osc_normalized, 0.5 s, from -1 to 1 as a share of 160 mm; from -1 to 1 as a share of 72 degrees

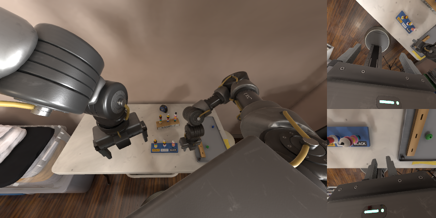R 305 -305 108, 0 0 -100, -25 -97 0, 26. L 317 -10 430, 0 0 -100, 0 -100 0, 110. Base. Camera 120 -38 779, 60 -32 -73, -47 -88 0

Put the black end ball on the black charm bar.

[-0.118, -0.108, -0.095, -0.002, -0.003, 0.286, 0.52, 0.000, 0.000, 0.000, 0.000, 0.000, 0.000, -1.00, 0.000, 0.000, 0.000]
